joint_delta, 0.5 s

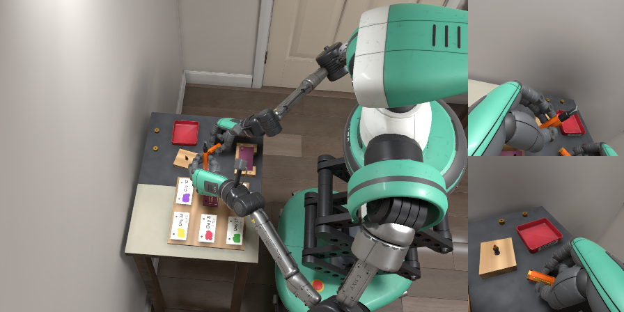R joints 26 37 -51 121 -9 -83 115, 481 -109 714, 35 34 -87, 68 -73 -1, 4, tips 16 34 124, 16 60 125, 7 45 63, -10 43 56, -22 42 51. L joints 28 44 -45 121 18 -31 99, 498 0 820, 15 -87 -46, -98 -17 0, 9, tips 16 -33 125, 25 -57 126, 7 -57 126, -10 -42 57, -20 -38 54. Torso joints 182. Base. Camera 381 687 1988, 3 -52 -85, -99 -11 4

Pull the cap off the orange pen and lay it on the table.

R497499498494496506503496t502509497i500491497m500500500r500500500l500500500 L500500500500500500500491t506458478i494521489m498522487r500500500l501500500 B500500500
